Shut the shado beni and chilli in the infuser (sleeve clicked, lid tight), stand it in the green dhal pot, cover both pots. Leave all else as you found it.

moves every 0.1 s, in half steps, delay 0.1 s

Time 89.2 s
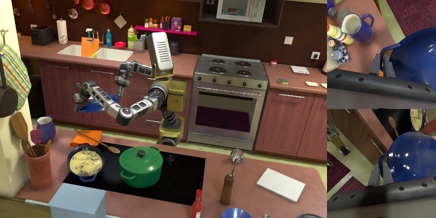C527 R431728727490579440443446438009e450708827 L370728670453587516572527564010e455708622

B568500492
B565500493
B562499493
B558499493
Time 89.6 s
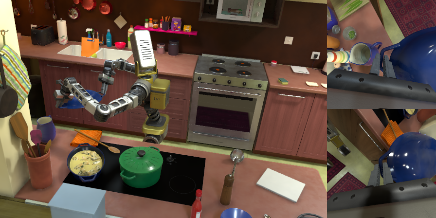C527 R402728735489579440441446439009e423708834 L340728679453587517573527563010e423708630

B554500494
B549500495
B543500495
B536500495
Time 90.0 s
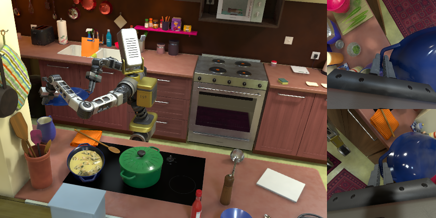C527 R379728742488579440440446441009e401708841 L316728687454587518574527561010e398708636

B530500496
B524500498
B517500499
B509500499
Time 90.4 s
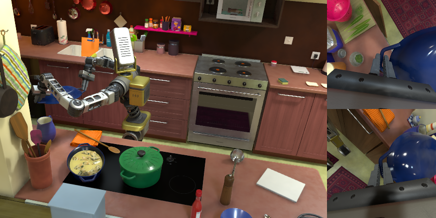C527 R366728746487579440440446441009e387708845 L303728692454587519575527560010e381708641

B503500501
B500500507
B499500516
B500500527
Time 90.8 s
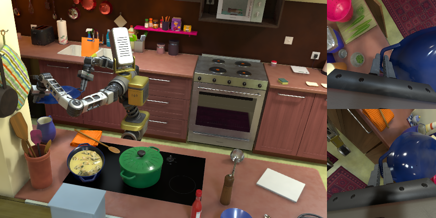C527 R366728745488579440441446440009e386708845 L303728690454587518574527561010e381708641

R502496500 B501500537
L502496498 B501500545
R502496500 L502496498 B500500553
L504494498 B500500560
